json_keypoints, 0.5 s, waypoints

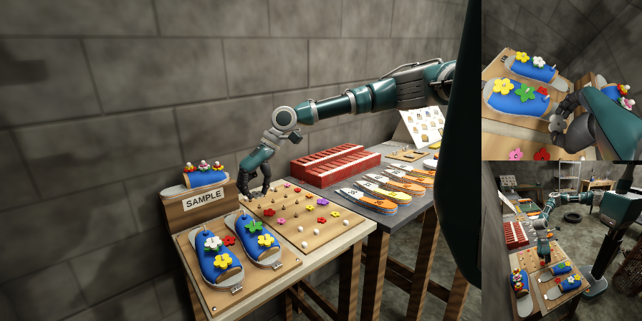R 561 25 121, 1 -1 -100, 18 98 0, 29, tips 15 25 124, 23 69 126, 6 68 125, -10 43 56, -22 42 51. Base. Camera 39 289 419, 87 -38 -32, -42 -90 -10
{"arm": {"points": [559.7, 25.6, 240.9, 556.4, 0.9, 121.0, 565.2, 48.9, 120.8], "thumb": [14.8, 24.6, 124.2], "index": [23.4, 68.6, 125.6], "middle": [6.0, 68.5, 125.3], "ring": [-9.8, 42.5, 55.9], "little": [-21.8, 41.9, 51.1]}, "base": [0.0, 0.0, 0.000]}

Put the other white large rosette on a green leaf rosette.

{"arm": {"points": [484.4, 77.7, 239.6, 485.5, 60.8, 119.6, 483.1, 94.7, 119.6], "thumb": [16.1, 34.6, 122.2], "index": [22.7, 63.5, 124.6], "middle": [6.1, 63.4, 124.0], "ring": [-10.0, 42.4, 55.9], "little": [-21.3, 41.5, 51.4]}, "base": [0.0, -0.1, 0.000]}
